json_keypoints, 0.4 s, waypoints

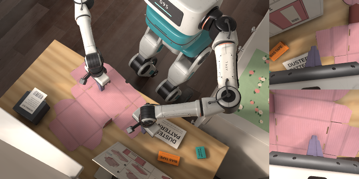R 502 -31 15, 0 9 -100, 1 -100 -9, 0. L 501 282 39, 0 0 -100, 0 -100 0, 0. Base. Camera 786 477 1338, -28 -27 -92, -73 68 2
{"right": {"points": [502.0, -41.2, 134.3, 502.4, -20.8, 15.7, 502.5, -40.7, 13.9]}, "left": {"points": [500.7, 281.8, 159.0, 501.2, 271.8, 39.0, 501.2, 291.8, 39.0]}, "base": [0.0, 0.0, 0.000]}

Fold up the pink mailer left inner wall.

{"right": {"points": [501.4, -40.7, 120.7, 502.0, -20.2, 2.0, 502.0, -40.1, 0.3]}, "left": {"points": [503.3, 280.9, 148.0, 503.4, 271.1, 27.9, 503.3, 291.1, 28.0]}, "base": [0.2, 0.2, 0.001]}
